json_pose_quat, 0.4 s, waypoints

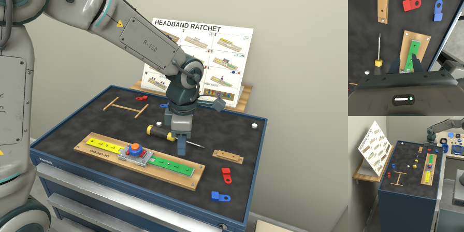R 438 -166 80, 0 0 -100, -94 -33 0, 32. Base. Camera -39 -368 538, 74 35 -57, 43 -90 0
{"arm": {"position": [0.438, -0.166, 0.080], "rotation": [0.001, -0.817, 0.577, -0.001], "gripper": 0.032}, "base": [0.000, 0.000, 0.000]}

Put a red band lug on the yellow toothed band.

{"arm": {"position": [0.463, -0.268, 0.064], "rotation": [0.000, -0.844, 0.536, -0.002]}}
